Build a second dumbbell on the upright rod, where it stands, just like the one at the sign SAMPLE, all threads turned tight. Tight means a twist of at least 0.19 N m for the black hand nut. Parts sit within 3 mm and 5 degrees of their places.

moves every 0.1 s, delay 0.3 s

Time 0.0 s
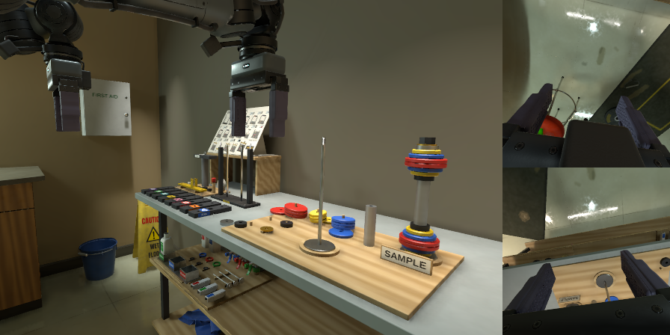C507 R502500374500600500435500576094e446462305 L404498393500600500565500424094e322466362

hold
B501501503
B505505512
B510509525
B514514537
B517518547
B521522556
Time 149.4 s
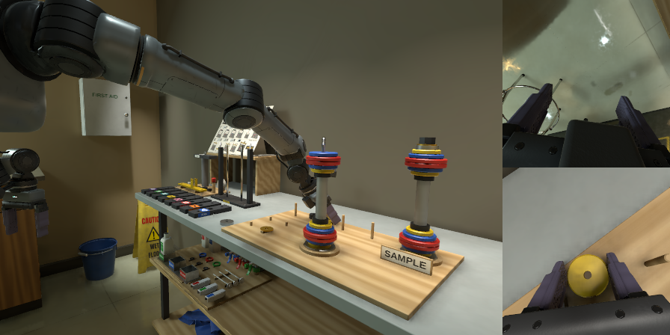C507 R571571482559580513522500402057e494481416 L335574444500600500599500485094e293541367

hold
R500488500
R500476500
R502469500
R501467500
R499463498e511475488
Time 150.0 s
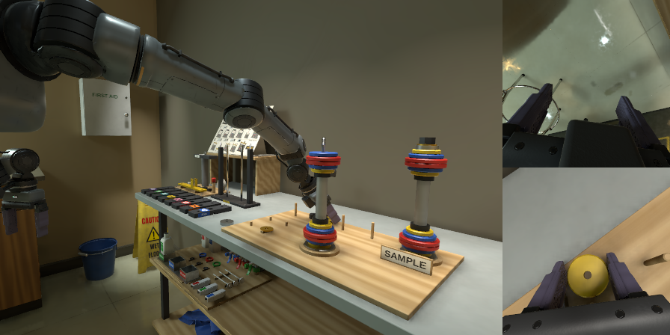C507 R570569482559580513522500402057e495480415 L335574444500600500599500485094e293541367

R498459494500499500500
R497456488500496500500
R494455481500493500500
R492455476500492500500
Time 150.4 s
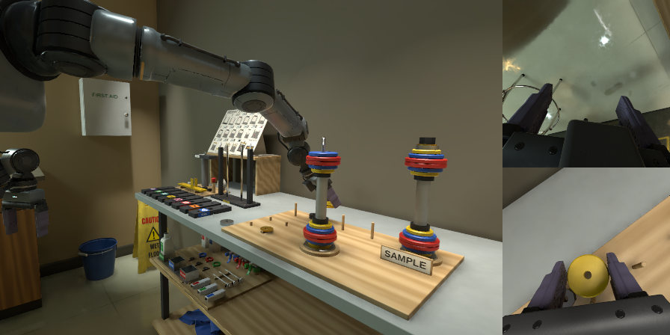C507 R570555481559580513522500402057e501470409 L335574444500600500599500485094e293541367

R491457474500491500500
R491459473500490500500
R490460471500490500500
R489461470500490500500
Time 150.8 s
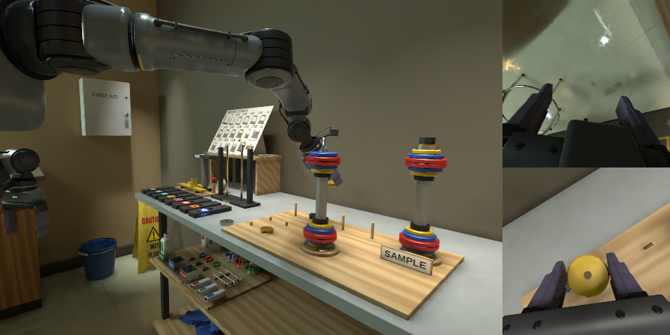C507 R568535474558580519531500405057e508461391 L335574444500600500599500485094e293541367

R489461470499489500500
R488461470499489500500
R487462469500490501500
R485465467500491501500e494510466
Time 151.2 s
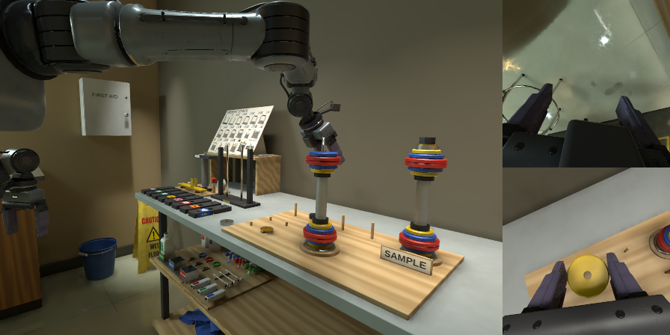C507 R563517461554579528545500411057e511458369 L335574444500600500599500485094e293541367

R484470464500491500500e493509465
R482479460500492500500e490503459
R482489458500494500500e486498456
R485498464e485496461
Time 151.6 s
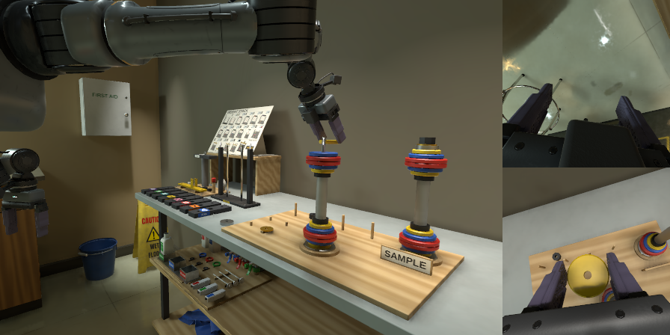C507 R557500447549579536558500419057e509461353 L335574444500600500599500485094e293541367

R489503473e487493469
R494503486
hold
hold
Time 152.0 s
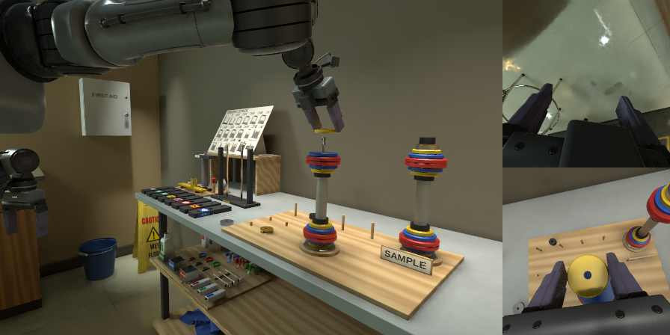C507 R549495428546579540565500424057e502460332 L335574444500600500599500485094e293541367

hold
hold
hold
R500500500499500501500
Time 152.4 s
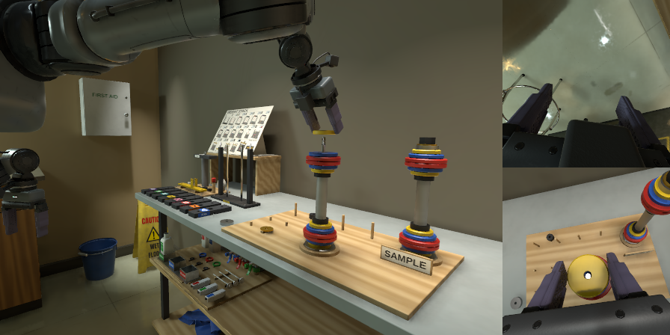C507 R548496426546579540565500424057e502460330 L335574444500600500599500485094e293541367

R499502500498500502500e502494505
R499505500498500501500e500491501
R500509500e498494496
R500515499e497493495
R500520500e496492493
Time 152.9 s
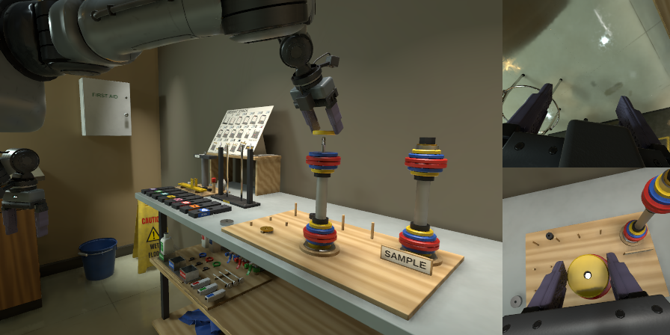C507 R548496426545581539565500424057e502459331 L335574444500600500599500485094e293541367

R500520500e497495495
R500515500500500500511
R500508500
hold
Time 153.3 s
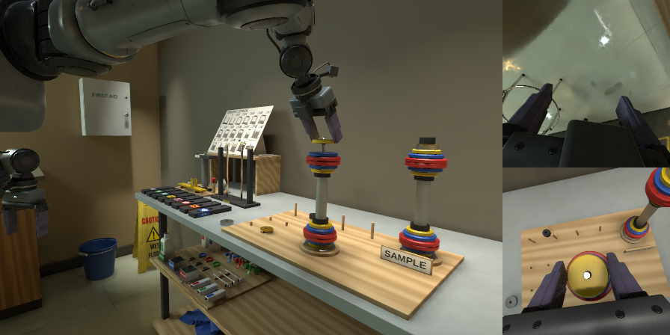C507 R548503426545581538565499424057e501456330 L335574444500600500599500485094e293541367

hold
hold
hold
hold
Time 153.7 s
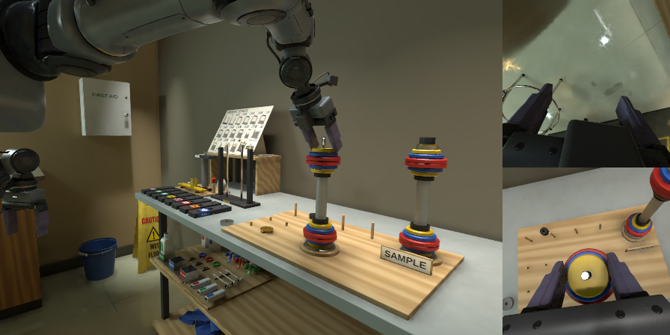C507 R548507426545581538565499424065e501455329 L335574444500600500599500485094e293541367

hold
R504492510
R508484522501500500492
R504485535
R495492542500501499500
R483504543501502498500
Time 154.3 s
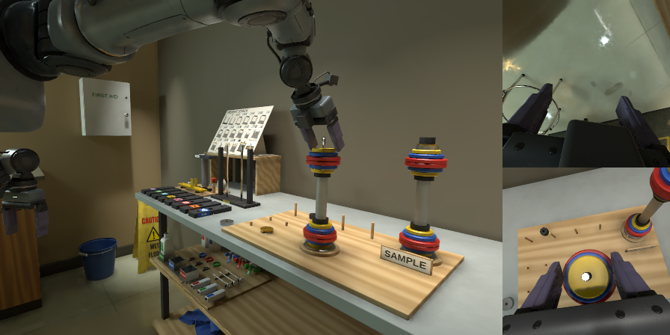C507 R549505429545581538565500424068e503455333 L335574444500600500599500485094e293541367

R473516539501502498500
R468523532501502498500
R466527528502502498500
R464529525502502498500
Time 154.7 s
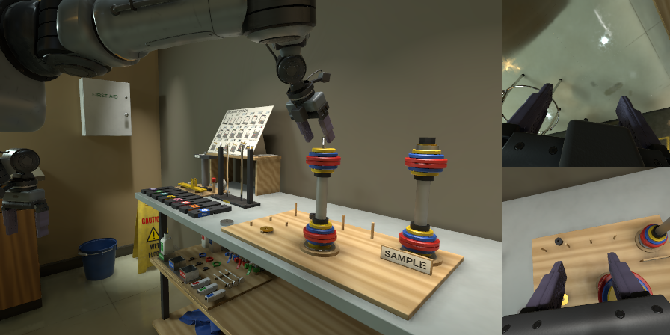C507 R546503445546580538564500423060e508456346 L335574444500600500599500485094e293541367

R464530522502502498500
R464531521502502498500
R464532520502502498500
R463532519501502498500
